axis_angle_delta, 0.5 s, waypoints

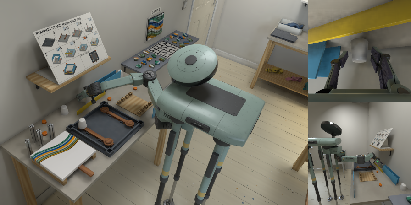R 896 -4 865, 68 -18 -71, 26 96 0, 64. Base. Camera -247 1093 2085, 36 -70 -62, -84 -53 11

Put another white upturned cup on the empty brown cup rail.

position: 0.0 0.0 -0.2; gripper: 4.1
base: 0.0 0.0 0.0
